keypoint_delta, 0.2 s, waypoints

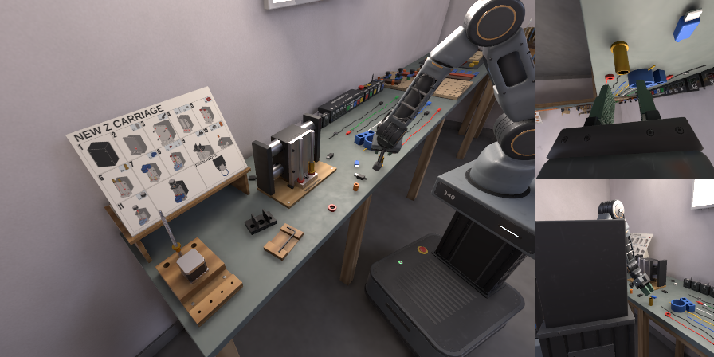R 413 553 864, 23 75 62, -93 -1 36, 36. Base. Camera 637, -5 61 79, 100 8 0

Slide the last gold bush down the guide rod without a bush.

R499519500499500501499500500
